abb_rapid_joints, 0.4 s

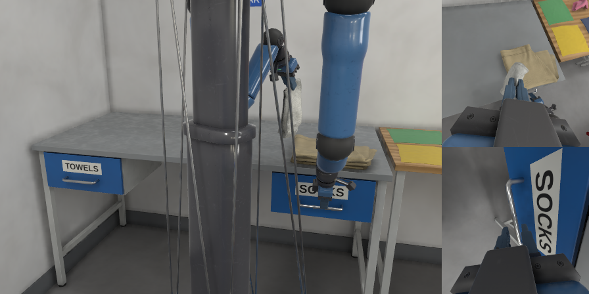R joints -27 1 67 -2 -38 -86, 471 -23 670, 45 21 -87, 79 36 50, 27. L joints -13 4 141 -9 -106 8, 490 153 1091, 64 0 -77, 0 -100 0, 7. Torso joints 716. Base. Camera -849 -611 1319, 74 61 -30, 64 -77 0
T_ROB_R: MoveAbsJ [-26.9,1.1,66.8,-2.1,-38.0,-86.4], vmax, fine, tool0;
T_ROB_R: g_MoveTo 27.0;
T_ROB_L: MoveAbsJ [-13.3,4.3,141.4,-8.8,-106.5,7.6], vmax, fine, tool0;
T_ROB_L: g_MoveTo 6.6;
Set_torso [716.3];
Set_base [0.0,0.0,0.0];

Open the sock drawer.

T_ROB_R: MoveAbsJ [-27.1,1.6,65.6,-2.3,-37.3,-86.2], vmax, fine, tool0;
T_ROB_L: MoveAbsJ [-13.2,4.3,141.4,-8.7,-106.4,7.5], vmax, fine, tool0;
T_ROB_L: g_MoveTo 5.4;
Set_base [-0.2,0.0,0.0];
